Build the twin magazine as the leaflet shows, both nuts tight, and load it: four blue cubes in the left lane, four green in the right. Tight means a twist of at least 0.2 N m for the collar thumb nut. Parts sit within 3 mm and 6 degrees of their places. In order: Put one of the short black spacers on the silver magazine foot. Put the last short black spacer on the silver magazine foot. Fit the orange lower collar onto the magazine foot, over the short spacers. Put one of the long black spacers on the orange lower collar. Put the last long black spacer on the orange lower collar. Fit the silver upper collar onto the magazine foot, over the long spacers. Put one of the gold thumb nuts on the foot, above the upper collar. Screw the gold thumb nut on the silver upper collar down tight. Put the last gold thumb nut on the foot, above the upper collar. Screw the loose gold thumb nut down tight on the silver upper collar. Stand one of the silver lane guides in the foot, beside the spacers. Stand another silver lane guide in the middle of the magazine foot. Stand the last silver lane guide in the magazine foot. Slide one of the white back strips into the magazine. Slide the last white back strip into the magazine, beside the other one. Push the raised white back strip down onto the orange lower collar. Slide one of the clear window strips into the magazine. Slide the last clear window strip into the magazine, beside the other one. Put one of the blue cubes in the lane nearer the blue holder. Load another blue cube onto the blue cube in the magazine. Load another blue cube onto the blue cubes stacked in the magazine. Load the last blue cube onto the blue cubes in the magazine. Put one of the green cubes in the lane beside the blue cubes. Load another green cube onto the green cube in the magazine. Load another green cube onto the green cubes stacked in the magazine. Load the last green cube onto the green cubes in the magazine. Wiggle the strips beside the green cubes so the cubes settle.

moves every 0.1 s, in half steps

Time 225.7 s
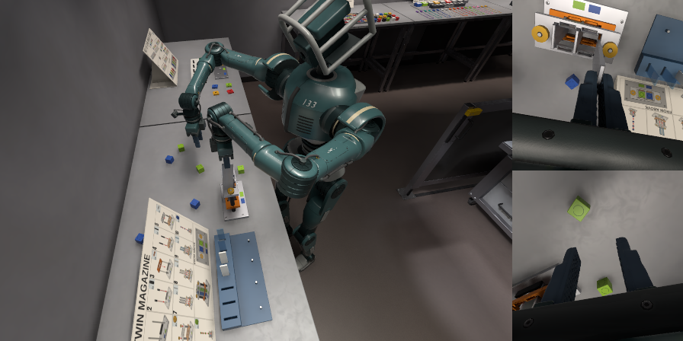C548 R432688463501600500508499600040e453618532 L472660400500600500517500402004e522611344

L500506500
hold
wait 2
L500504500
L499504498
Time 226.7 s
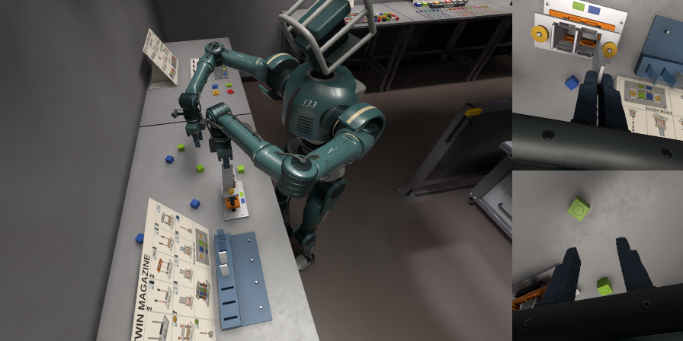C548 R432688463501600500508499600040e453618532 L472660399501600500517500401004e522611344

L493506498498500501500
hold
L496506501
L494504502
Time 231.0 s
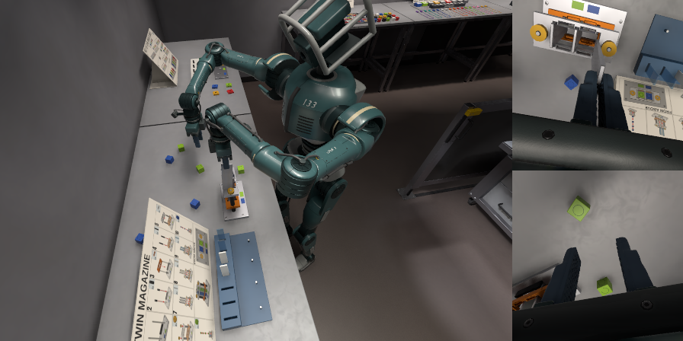C548 R432688463501600500508499600040e453618532 L471660399501600500517500401004e522612344

L494506499
L496504501
L496506501
L494504499
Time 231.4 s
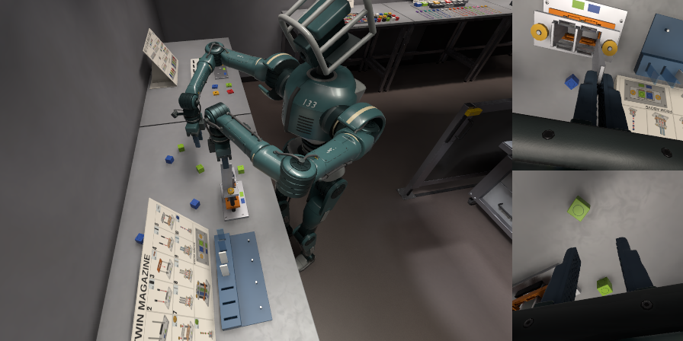C548 R432688463501600500508499600040e453618532 L471660399501600500517500401004e522612344

L496504501
L497506503
L497506503
L497504503
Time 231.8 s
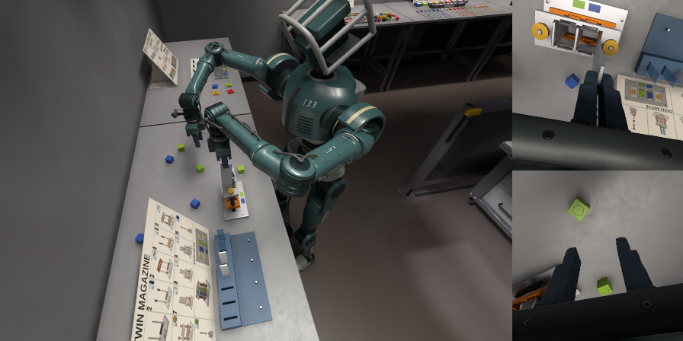C548 R432688463501600500508499600040e453618532 L471660400501600500517500401004e521612345

L498504504
hold
L498506504
L501504504
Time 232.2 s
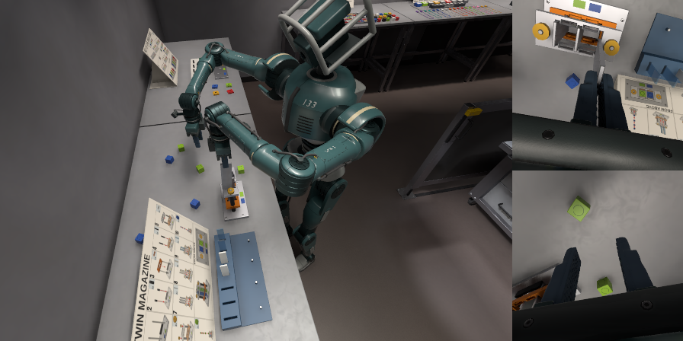C548 R432688463501600500508499600040e453618532 L471660400501600499517499401004e521612345

hold
L503504503
L503506503
L505504503
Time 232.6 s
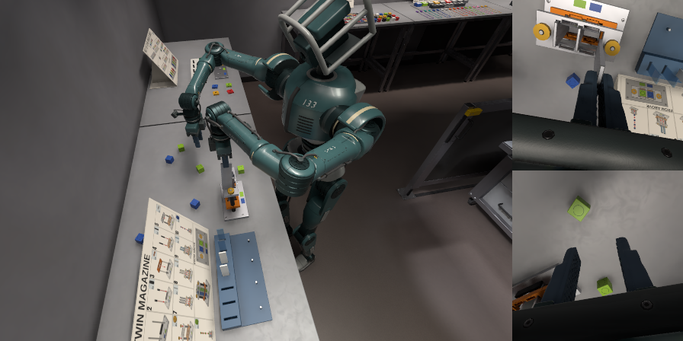C548 R432688463501600500508499600040e453618532 L471660401500600499517499402004e521611345

hold
L504506502
L501506502
hold
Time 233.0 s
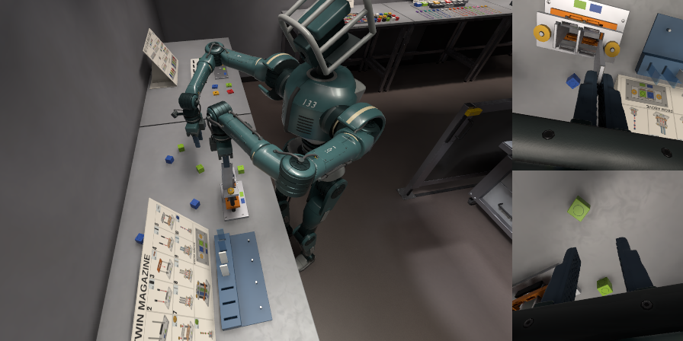C548 R432688463501600500508499600040e453618532 L471661401499600499517499401004e521612345

hold
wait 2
L503506503
L504506502
L504504499
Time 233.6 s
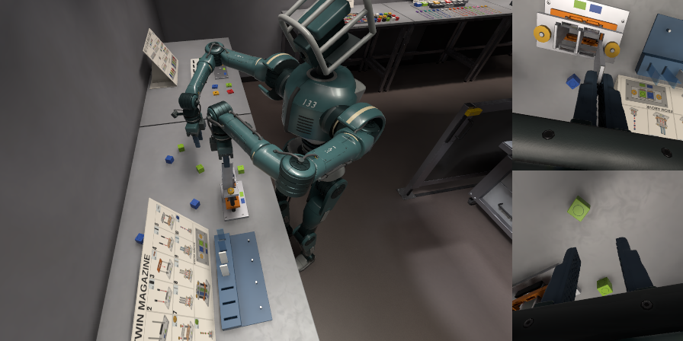C548 R432688463501600500508499600040e453618532 L472661401499600499517499401004e521612345

L504504499
hold
L504506502
L506506501
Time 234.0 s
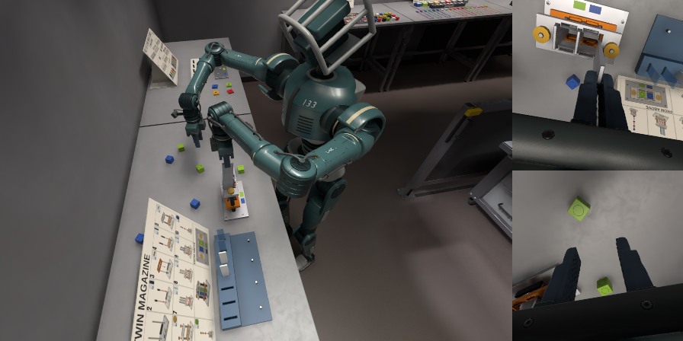C548 R432688463501600500508499600040e453618532 L472661401499600499517499401004e522612344

L504504499
L502504496
L502506496
hold
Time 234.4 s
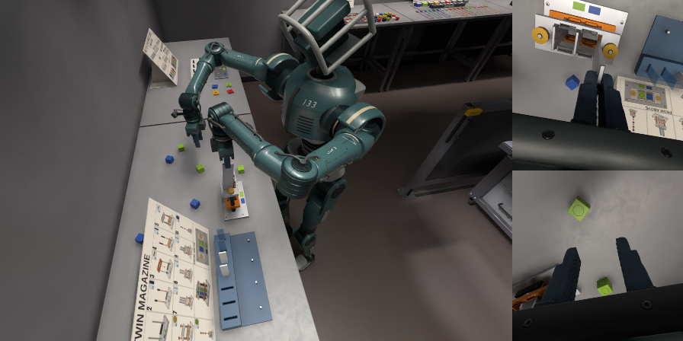C548 R432688463501600500508499600040e453618532 L473661400499600500517500401004e522612344

L502504496
hold
L499506496
hold
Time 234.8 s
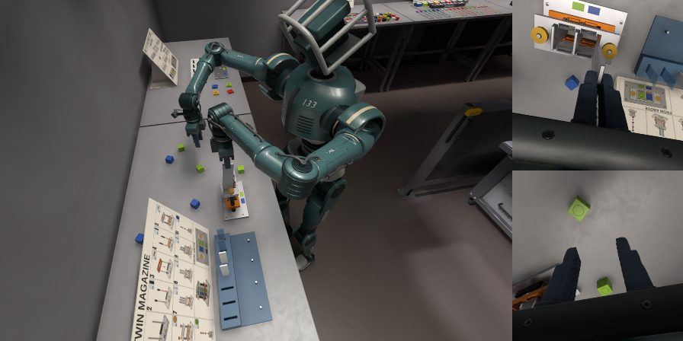C548 R432688463501600500508499600040e453618532 L473661400500600500517500401004e522612343

L499506496
L499506496
L496504495
L496506495
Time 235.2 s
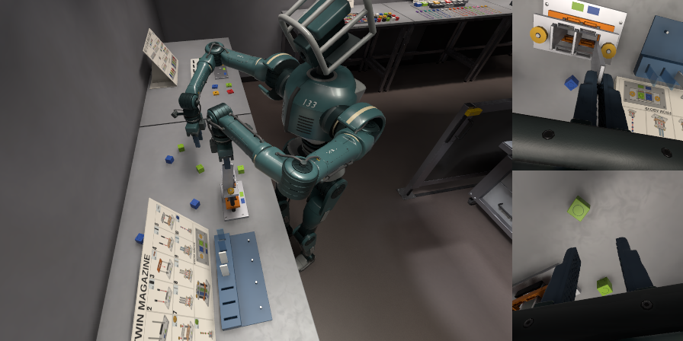C548 R432688463501600500508499600040e453618532 L472661399501600501517500401004e522612343

L495506497
L495506497
L495504497
L492504496
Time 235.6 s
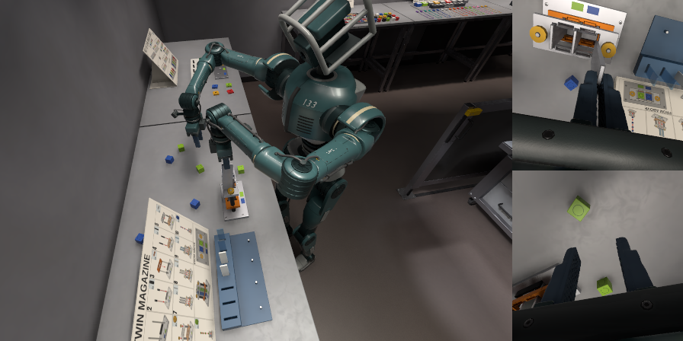C548 R432688463501600500508499600040e453618532 L472661399501600501517500401004e522612344

hold
hold
L496506498
L494506499
hold
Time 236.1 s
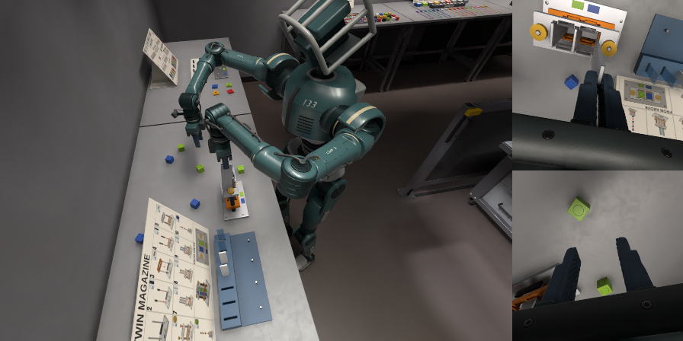C548 R432688463501600500508499600040e453618532 L471661399501600500517500401004e522612344

L496504501
L494504499
L494504499
L496506501
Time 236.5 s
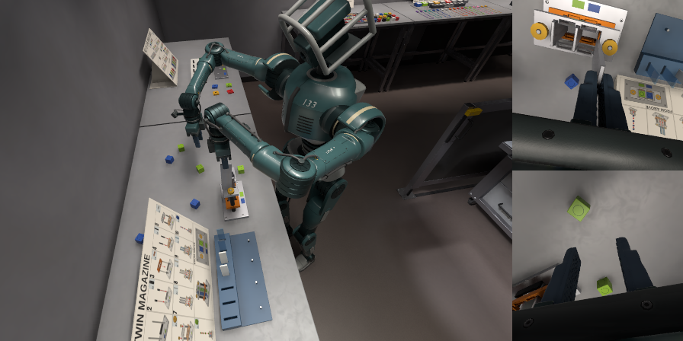C548 R432688463501600500508499600040e453618532 L471660399501600500517500401004e521612344

L497504503
L497504503
L497504503
L498506504
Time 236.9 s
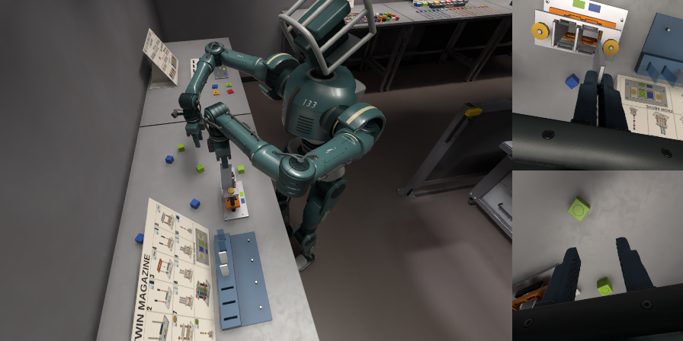C548 R432688463501600500508499600040e453618532 L470660400501600500517500401004e521612345

L500504503
L500504503
L500504503
L501504504
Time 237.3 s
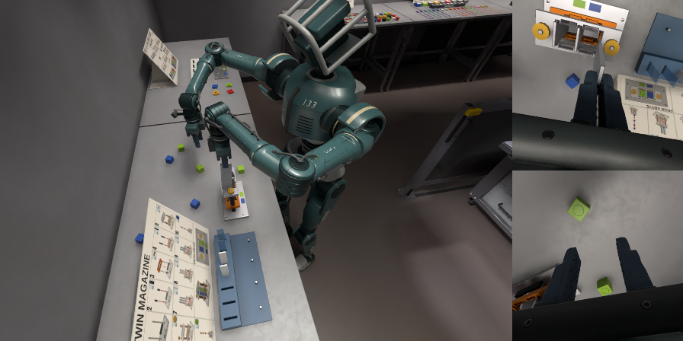C548 R432688463501600500508499600040e453618532 L471660400500600499517499402004e521612345

L501504504
L501504504
L504504505
hold
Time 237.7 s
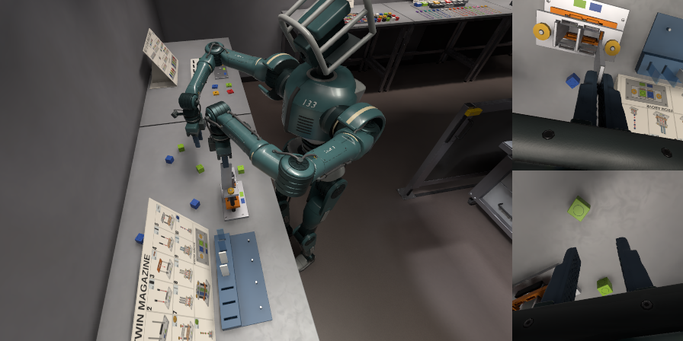C548 R432688463501600500508499600040e453618532 L471661401500600499517499402004e521612345

L505506503
hold
L503504500
hold
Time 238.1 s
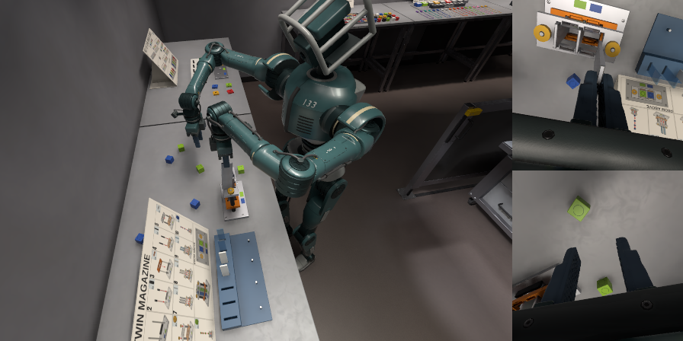C548 R432688463501600500508499600040e453618532 L471661401499600499517499401004e521612345

hold
L501506502
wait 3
L504506502
L506506501
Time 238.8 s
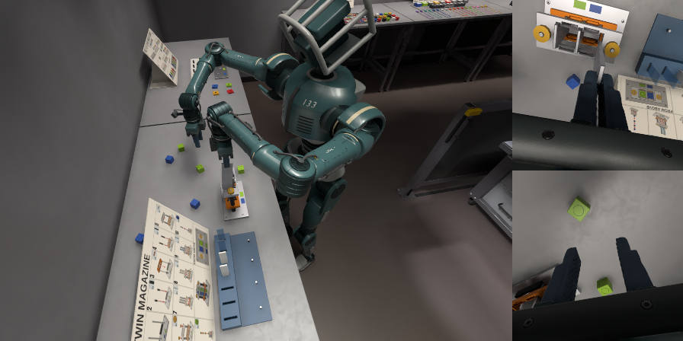C548 R432688463501600500508499600040e453618532 L472661401499600499517499401004e521612345

L503506500
L498504501
hold
hold
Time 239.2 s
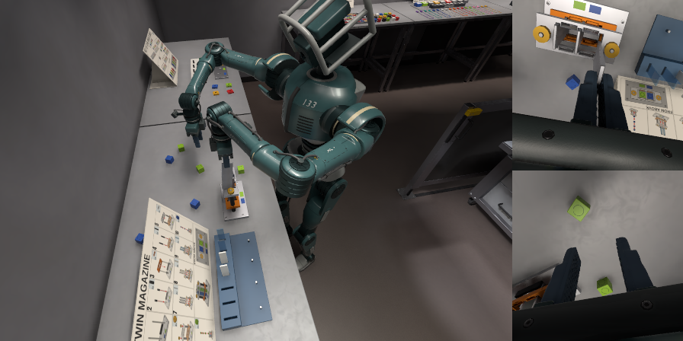C548 R432688463501600500508499600040e453618532 L472661401500600499517499402004e521612345

L501506502
hold
L502504499
L503504497
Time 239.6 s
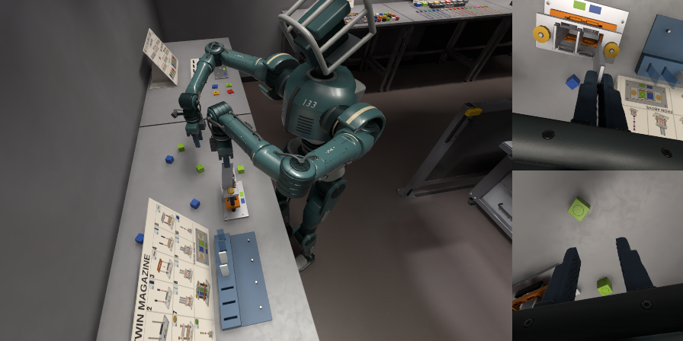C548 R432688463501600500508499600040e453618532 L472661400500600499517500401004e521612344

L505506496
hold
hold
hold
L500498500
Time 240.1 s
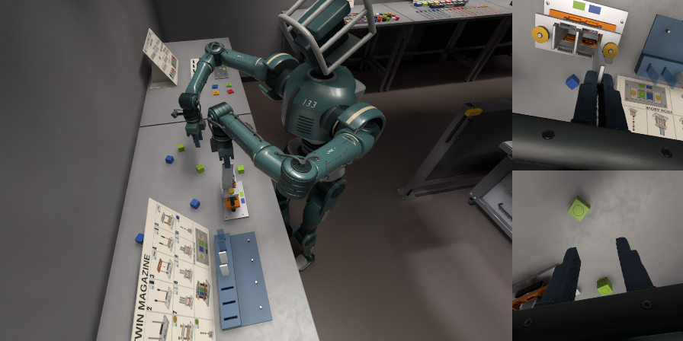C548 R432688463501600500508499600040e453618532 L472661400499600500517500401004e522612344

L502494499
L500490500
L500488500
hold
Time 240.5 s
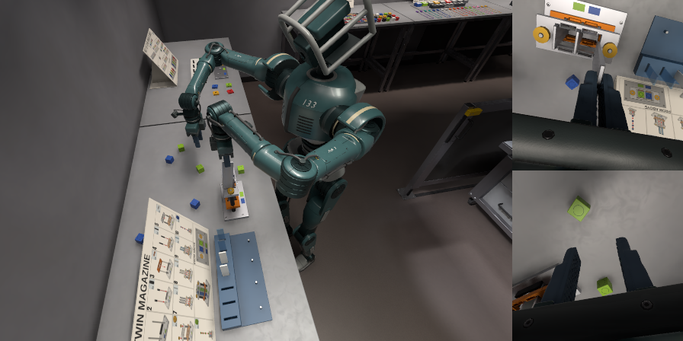C548 R432688463501600500508499600040e453618532 L472659400500600500517500401004e522612344

hold
hold
L497500500
L494502499
L494506499500502497500
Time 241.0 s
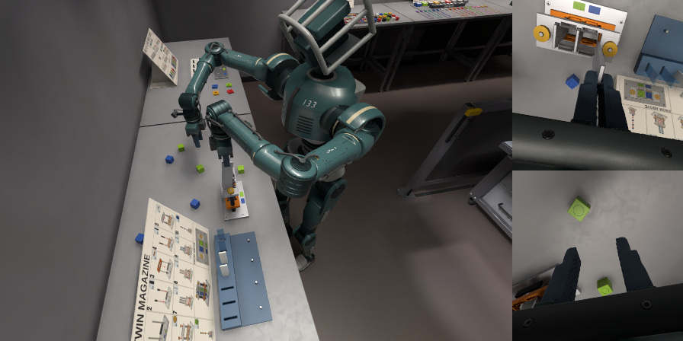C548 R432688463501600500508499600040e453618532 L472659400500600500517500401004e522612344

L497510500
L500510500
L500510500
L500508500
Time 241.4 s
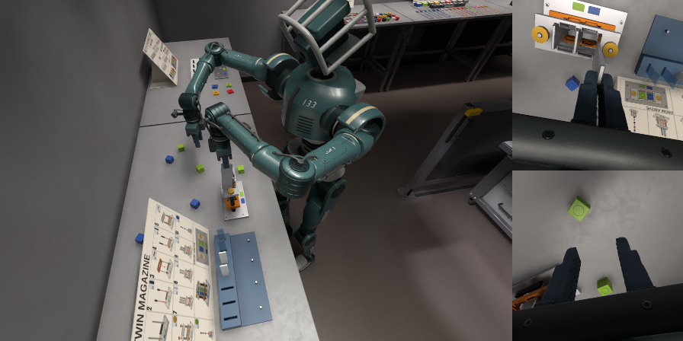C548 R432688463501600500508499600040e453618532 L471661400502600500516500401004e521613345

hold
hold
L499500498
hold
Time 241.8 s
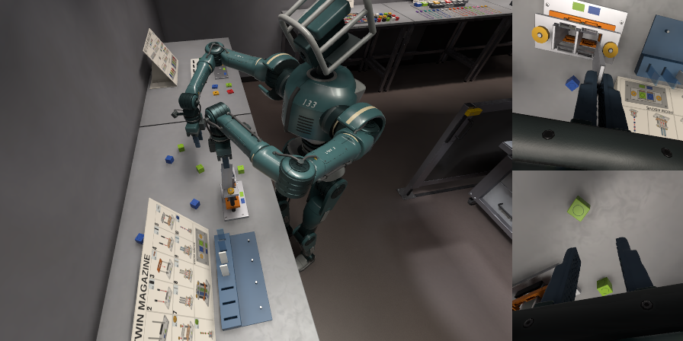C548 R432688463501600500508499600040e453618532 L471661400502600500516500401004e521613345

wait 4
L500502500
L500504500
hold
hold
hold
L500506500
L497506500
L498504501
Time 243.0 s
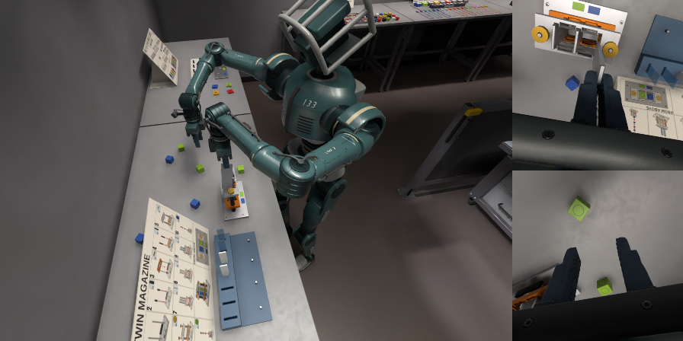C548 R432688463501600500508499600040e453618532 L471661400502600500516500401004e521613345

L501504502
hold
L502506499
L502504496
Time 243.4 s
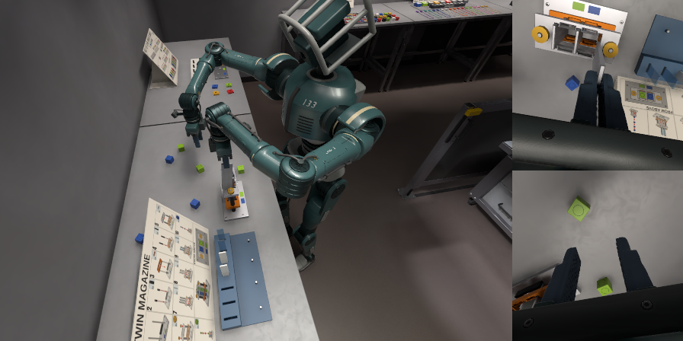C548 R432688463501600500508499600040e453618532 L472661400501600500516500401004e521613344

hold
L497506497
hold
L497504500
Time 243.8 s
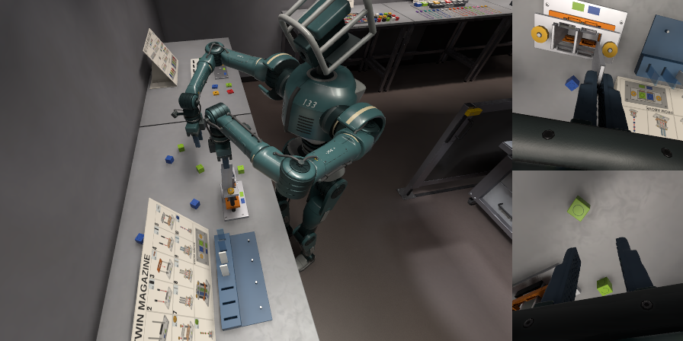C548 R432688463501600500508499600040e453618532 L471661400502600500516500401004e521613344

L496506501
hold
L497504503
L497504503
